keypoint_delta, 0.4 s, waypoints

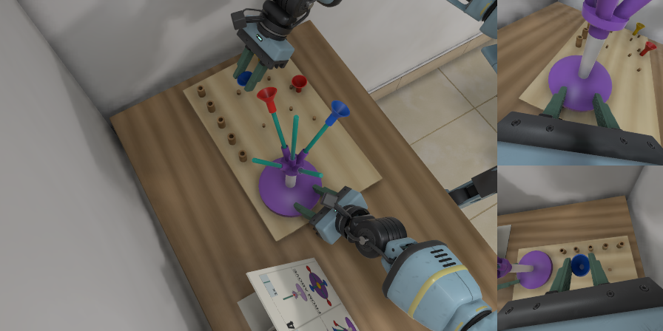R -53 786 530, -47 80 -36, -59 1 80, 31. L 81 924 306, -54 62 57, 72 0 69, 49. Base. Camera 973, -5 92 39, 100 6 0

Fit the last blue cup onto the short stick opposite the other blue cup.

R461411419513518522522517517 L499513501507505501501505494 B500500500
